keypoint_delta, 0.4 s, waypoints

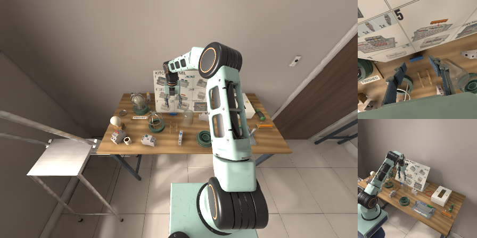R -37 590 616, 1 100 0, 100 -1 -5, 75. Base. Head 0 50. Camera 685, 0 77 64, 100 0 0

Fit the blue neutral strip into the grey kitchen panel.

R500510499504500497495500505 B500500500
